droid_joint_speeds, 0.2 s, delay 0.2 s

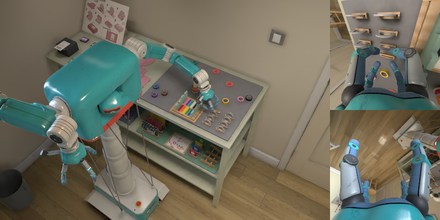R joints 5 146 7 108 -33 83 107, 317 -385 509, 0 0 -100, 0 100 0, 126, tips 0 -73 123, 72 0 123, 0 72 123, -72 0 123. L joints -4 54 -6 110 -136 72 -114, 396 468 83, 39 2 -92, -63 -72 -28, 35, tips 0 24 123, 24 0 123, 0 -24 123, -24 0 123. Torso joints 590. Base. Camera 913 -646 1443, -40 52 -75, 81 58 -3

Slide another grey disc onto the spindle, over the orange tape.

[0.00, 0.00, 0.00, 0.00, 0.00, 0.00, 0.00, 0.00, 0.000, 0.000, 0.000, 0.000, 0.000, 0.000, 0.000, 0.000, 0.000, 0.000, 0.000, 0.000, 0.01, -0.01, -0.02, -0.04, -0.01, -0.03, -0.02, 0.75, 0.000, -0.012, -0.003, -0.024, 0.000, -0.007, 0.000, 0.024, -0.008, 0.026, 0.000, -0.008, 0.000, 0.000, 0.000, 0.00]
